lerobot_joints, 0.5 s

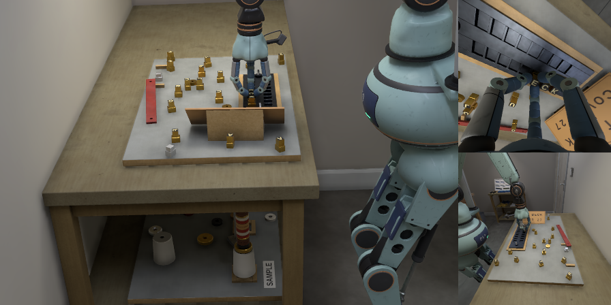R joints -3 26 125 0 23 -86, 394 25 54, 1 0 -100, 2 100 1, 12, tips 0 -13 146, 13 7 147, -12 7 147. Torso joints 316. Base. Camera 390 1538 722, 4 -87 -49, -100 -2 -4
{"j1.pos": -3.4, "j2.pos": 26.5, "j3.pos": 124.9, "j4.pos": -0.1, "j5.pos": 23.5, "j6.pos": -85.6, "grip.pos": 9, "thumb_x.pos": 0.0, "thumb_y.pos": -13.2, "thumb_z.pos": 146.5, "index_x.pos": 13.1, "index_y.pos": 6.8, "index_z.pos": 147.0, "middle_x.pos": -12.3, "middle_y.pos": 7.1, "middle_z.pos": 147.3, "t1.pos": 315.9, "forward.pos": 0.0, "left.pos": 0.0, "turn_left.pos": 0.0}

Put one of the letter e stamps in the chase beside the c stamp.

{"j1.pos": -3.4, "j2.pos": 26.5, "j3.pos": 124.9, "j4.pos": -0.1, "j5.pos": 23.5, "j6.pos": -85.6, "grip.pos": 15, "thumb_x.pos": 0.0, "thumb_y.pos": -18.2, "thumb_z.pos": 146.7, "index_x.pos": 16.9, "index_y.pos": 9.2, "index_z.pos": 147.2, "middle_x.pos": -16.5, "middle_y.pos": 9.4, "middle_z.pos": 147.4, "t1.pos": 316.0, "forward.pos": -0.3, "left.pos": 0.2, "turn_left.pos": 0.0}
